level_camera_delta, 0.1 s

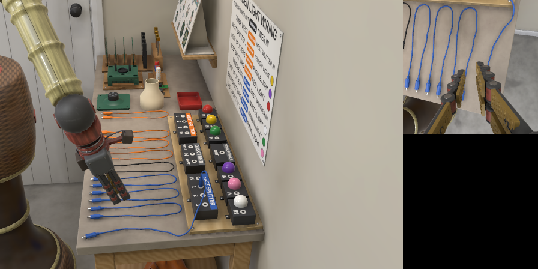R -178 720 915, 24 93 26, 35 17 -92, 19. Base. Camera 831, 2 51 86, 100 -5 0

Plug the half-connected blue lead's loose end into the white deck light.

R471527474481493520500 B500500500
